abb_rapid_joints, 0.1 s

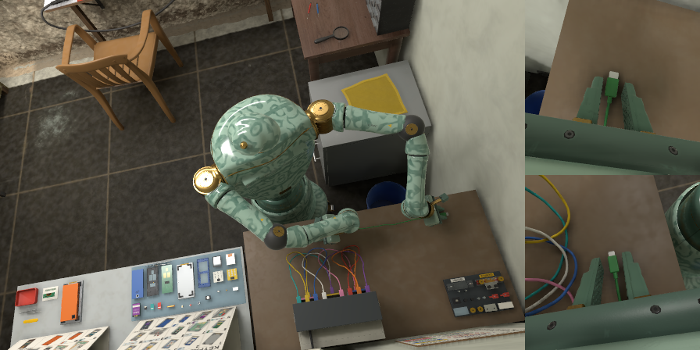R joints 94 -16 -115 67 -126 133 -35, 385 4 24, -24 -60 -76, -93 36 1, 25. L joints 106 51 -129 88 -151 84 -82, 570 481 23, 25 59 -76, 92 -38 1, 25. Torso joints 263. Base. Camera 727 -106 1577, -41 3 -91, 48 86 -18
T_ROB_R: MoveAbsJ [94.3,-15.9,-114.9,67.2,-125.8,133.5,-35.5], vmax, fine, tool0;
T_ROB_R: g_MoveTo 24.8;
T_ROB_L: MoveAbsJ [105.9,50.8,-128.5,88.1,-151.3,84.3,-82.3], vmax, fine, tool0;
T_ROB_L: g_MoveTo 24.8;
Set_torso [263.5];
Set_base [0.0,0.0,0.0];

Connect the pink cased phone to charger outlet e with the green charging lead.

T_ROB_R: MoveAbsJ [93.1,-16.3,-115.4,66.1,-126.1,132.5,-35.3], vmax, fine, tool0;
T_ROB_L: MoveAbsJ [104.5,50.3,-128.3,87.2,-151.5,83.4,-81.4], vmax, fine, tool0;
Set_base [0.2,0.0,0.0];
